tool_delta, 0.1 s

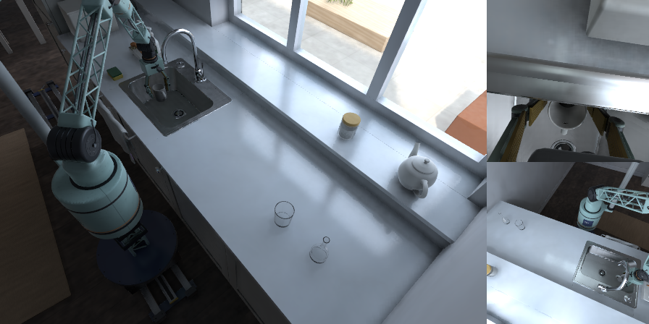R -553 1256 1570, 0 100 0, 77 0 64, 107. Base. Camera 2045, 0 79 61, 100 0 0

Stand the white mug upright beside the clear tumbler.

R500500500500500500460 B500500500
